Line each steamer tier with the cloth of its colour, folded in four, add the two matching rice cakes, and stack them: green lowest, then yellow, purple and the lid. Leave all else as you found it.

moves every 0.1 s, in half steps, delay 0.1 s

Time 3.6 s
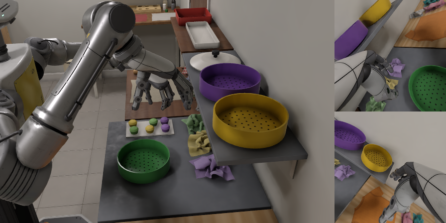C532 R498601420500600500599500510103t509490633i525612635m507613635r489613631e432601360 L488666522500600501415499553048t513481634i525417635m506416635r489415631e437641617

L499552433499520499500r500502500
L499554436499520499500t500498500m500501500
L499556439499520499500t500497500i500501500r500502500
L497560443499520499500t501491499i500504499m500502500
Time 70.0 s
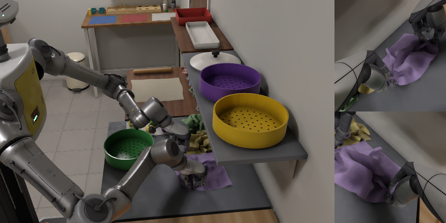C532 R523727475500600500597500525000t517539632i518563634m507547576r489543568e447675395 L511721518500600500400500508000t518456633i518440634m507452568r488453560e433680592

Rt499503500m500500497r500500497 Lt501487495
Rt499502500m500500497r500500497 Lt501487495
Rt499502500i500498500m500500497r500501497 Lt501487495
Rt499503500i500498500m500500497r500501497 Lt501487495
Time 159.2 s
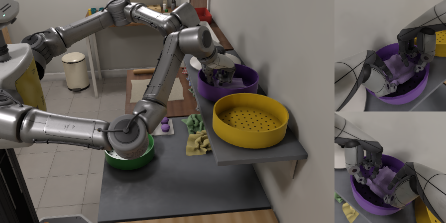C532 R542632503492597525595500531007t516534634i517567635m507547580r489544571e474630424 L541632522498597474401500511007t516466634i517432636m507453580r489457571e449593597

R490450498 L489450499e498474489
R483452496500500497500 L484452501e495478494
R478454493500502494500 L479454503502500496500
R471460486500500494500 L468460507502500493500
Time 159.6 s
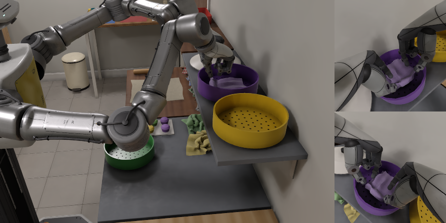C532 R541622503493597525595499531007t516534634i517567635m507547580r489544571e474625425 L539622522498597474401501511007t516466634i517432636m507453580r489457571e447588596

R461464478500500492500 L455464513500500492500
R453468469500500492500 L447468521500500492500
R445470463500500492500 L439470525502500493500
R451476466 L447476521500502494500
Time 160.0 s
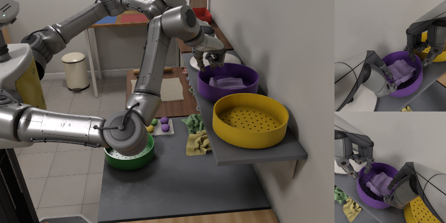C532 R533615498499597525595493530007t516534634i517567635m507547580r489544571e473624419 L530615525504597475401507510007t516466634i517432636m507453580r489457571e441584603

R473488482e495496480 L468488510
R492496494 L491498502
hold
R500500500
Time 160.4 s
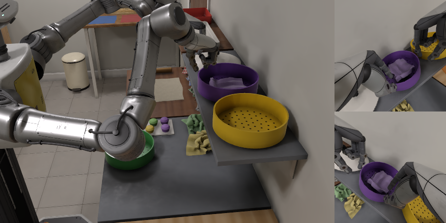C532 R528612495500597525595492530007t516534634i517567635m507547580r489544571e472623413 L525612527506597475401509511007t516466634i517432636m507453580r489457571e436583609

hold
hold
R493496498 L493494498
hold
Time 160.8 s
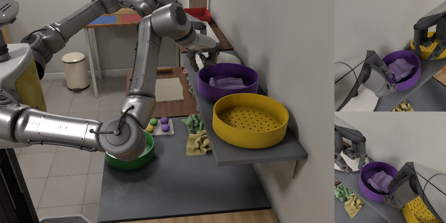C532 R528612495500597525595492530007t516534634i517567635m507547580r489544571e472623414 L525613527506597475401509511007t516466634i517432636m507453580r489457571e436583609

R497498500
hold
hold
R517504509501502501500i500501500 L519504491500496503500
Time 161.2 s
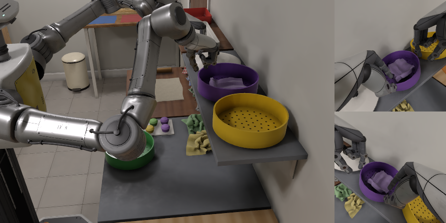C532 R528612495500597525595492530007t516534634i517567635m507547580r489544571e472623414 L525612527506597475401509511007t516466634i517432636m507453580r489457571e436583609

R537512520504506504500t500499500 L542512484497494506500t500501500i500499500
R548518524504508507500 L552518480495492507500e536508454
R546520521503508506500i500501500 L549522483494492505500t500502500
R536520519503506506500t500499500 L539518484496492504500t500501500
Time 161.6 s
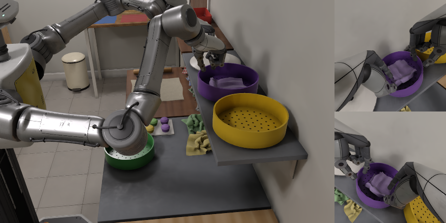C532 R536615499497596527596496527008t516533634i517568635m507548580r489544571e473623418 L533615524502596473400504507008t516467634i517432636m507453580r489457571e441584603

R528518516504506504500t500499500i500502500 L530518486496494504500t500501500i500499500
R519520512504508504500t500499500 L522518491496494504500t500501500
R517522507504508504500 L517522495496492504500i499499500
R511526503 L511526498
